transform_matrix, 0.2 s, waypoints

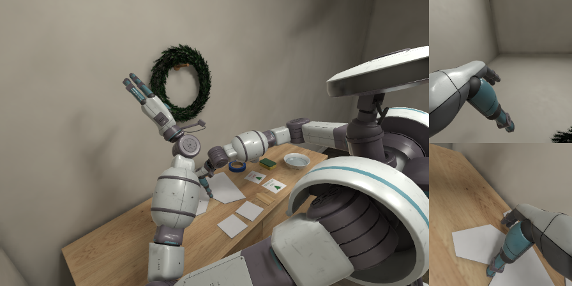R 765 32 47, 0 1 -100, 90 44 0, 119, tips 22 -13 152, 30 129 154, 6 130 155. L 734 228 635, 91 -18 37, 17 -65 -74, 116, tips 22 10 153, 30 -126 155, 6 -127 155. Camera -5 591 805, 66 -60 -44, -70 -71 -7
right matrix: -0.441 0.898 0.002 0.765 0.898 0.441 0.007 0.032 0.005 0.005 -1.000 0.047; gripper: 0.119; thumb: 0.022 -0.013 0.152; index: 0.030 0.129 0.154; middle: 0.006 0.130 0.155
left matrix: -0.375 0.170 0.911 0.734 -0.738 -0.650 -0.183 0.228 0.561 -0.741 0.369 0.635; gripper: 0.116; thumb: 0.022 0.010 0.153; index: 0.030 -0.126 0.155; middle: 0.006 -0.127 0.155

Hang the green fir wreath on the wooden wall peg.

right matrix: -0.425 0.905 0.002 0.765 0.905 0.425 0.007 0.026 0.005 0.005 -1.000 0.033; thumb: 0.022 -0.014 0.152
left matrix: -0.376 0.170 0.911 0.734 -0.738 -0.650 -0.183 0.228 0.561 -0.741 0.370 0.635; gripper: 0.117; middle: 0.006 -0.126 0.155
